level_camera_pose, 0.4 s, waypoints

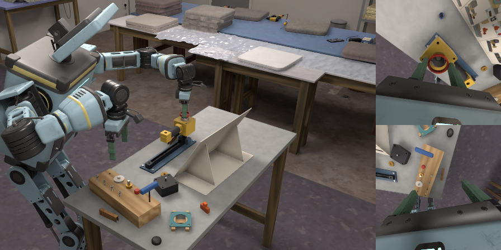R -224 727 1152, 0 100 0, -19 0 -98, 110. L 2 863 1695, 0 100 0, -9 0 -100, 49. Base. Camera 1042, 1 48 88, 100 -2 0
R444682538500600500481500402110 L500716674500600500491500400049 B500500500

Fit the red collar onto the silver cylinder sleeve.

L500717674500600500491500400042
